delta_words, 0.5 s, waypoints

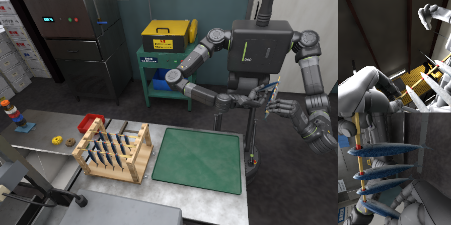R 418 585 758, 70 -37 61, 65 69 -33, 8, tips 17 30 124, 16 61 126, 7 45 62, -10 43 56, -22 42 51. L 377 544 596, -78 17 60, 8 98 -17, 0, tips 16 -39 124, 22 -53 126, 5 -50 125, -13 -48 121, -27 -49 109. Base. Camera 876, -4 68 73, 100 7 0

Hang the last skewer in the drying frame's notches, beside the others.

R down 24 away 1 open 6t499495500i500503500m500500500r500500500l501499501 L right 0 tipaway 0 open 1t501477490i499512495m500506497r502504499l500500500
